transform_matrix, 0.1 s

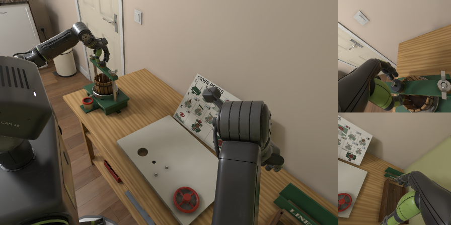R 487 -219 463, 0 0 -100, 100 0 0, 96, tips 15 -12 123, 21 106 124, 4 106 125, -13 107 122, -28 104 102. L 331 668 277, 0 0 -100, -70 -71 0, 44, tips 15 -17 124, 24 -76 125, 6 -76 125, -10 -40 66, -22 -39 60. Base. Camera 172 -366 856, 39 63 -67, 90 -42 12
right matrix: 0.000 1.000 -0.002 0.487 1.000 0.000 0.000 -0.219 0.000 -0.002 -1.000 0.463; gripper: 0.096; thumb: 0.015 -0.012 0.123; index: 0.021 0.106 0.124; middle: 0.004 0.106 0.125; ring: -0.013 0.107 0.122; little: -0.028 0.104 0.102
left matrix: 0.710 -0.704 0.000 0.331 -0.704 -0.710 0.000 0.668 0.000 0.000 -1.000 0.277; gripper: 0.044; thumb: 0.015 -0.017 0.124; index: 0.024 -0.076 0.125; middle: 0.006 -0.076 0.125; ring: -0.010 -0.040 0.066; little: -0.022 -0.039 0.060
base: 0.000 0.000 0.000

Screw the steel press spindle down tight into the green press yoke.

left matrix: 0.716 -0.698 -0.001 0.330 -0.698 -0.716 -0.001 0.667 0.000 0.001 -1.000 0.276; thumb: 0.015 -0.018 0.124; middle: 0.007 -0.076 0.125; little: -0.021 -0.039 0.059
